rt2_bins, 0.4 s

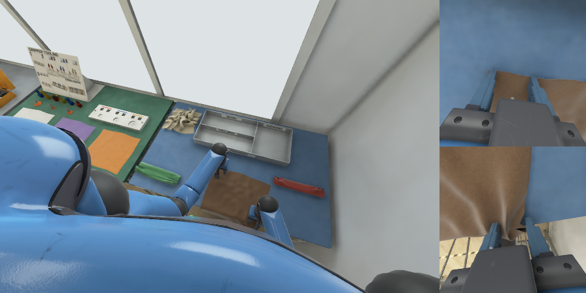R 243 -116 19, -13 0 -99, 0 -100 0, 44. L 448 129 14, 0 0 -100, 0 -100 0, 54. Base. Camera 94 19 896, 49 15 -86, 29 -96 0

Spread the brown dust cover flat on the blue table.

0 137 128 144 127 121 128 120 128 128 128 128 128 128 107 128 128 128
